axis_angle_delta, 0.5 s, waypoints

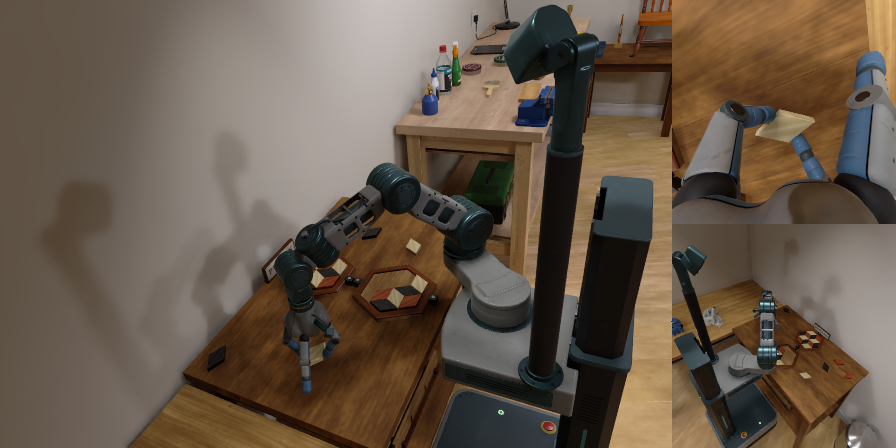R 449 267 58, 0 0 -100, 93 37 0, 39, tips 0 -28 158, 115 0 146, 0 30 158, -114 0 146. Base. Camera -120 911 968, 47 -70 -54, -87 -47 -16

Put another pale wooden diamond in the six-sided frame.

position: -0.5 -11.4 0.6; rotation: -0.02 0.01 1.00 15.6; gripper: 2.5; thumb: 0.0 0.3 -0.2; index: 0.3 0.0 -0.2; middle: 0.0 -0.5 -0.2; ring: 0.0 0.0 0.0
base: 0.0 0.0 0.0
